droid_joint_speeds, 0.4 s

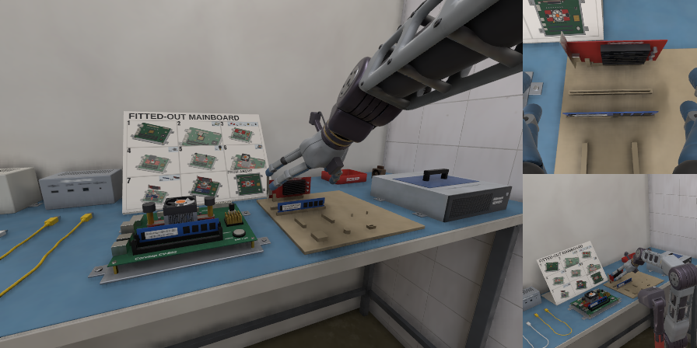R joints 20 -18 117 25 37 56, 741 -96 98, 74 0 -67, 0 -100 0, 126, tips 19 -82 142, 18 82 142, -18 82 142, -18 -82 142. Torso joints 39. Base. Head -19 12. Camera 305 160 214, 92 -32 -22, -32 -95 0

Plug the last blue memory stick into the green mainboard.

[0.00, 0.00, 0.02, 0.01, -0.02, -0.01, 0.00, 0.000, 0.000, 0.000, 0.000, 0.000, 0.000, 0.000, 0.000, 0.000, 0.000, 0.000, 0.000, 0.000, 0.000, 0.000, 0.000, 0.00, 0.00]
